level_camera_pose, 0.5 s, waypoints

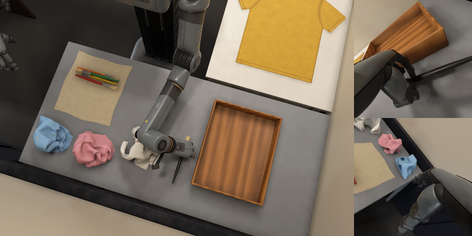R -649 964 455, 0 100 0, 13 0 -99, 96, tips 17 -13 122, 29 106 123, 6 107 125, -18 107 121. L 26 1142 80, 1 100 -1, -100 1 9, 1, tips 17 -32 107, 25 -56 109, 6 -44 66, -13 -41 58. Base. Camera 1165, 0 98 20, 100 0 0
R338741364500600500513500401096t500500500i500500500m500500500r500500500 L506786270501600499400501509001t500500500i500500500m500500500r500500500 B500500500

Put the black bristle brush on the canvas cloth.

L506783270501600499400501510000t501497499i500504498m500500501
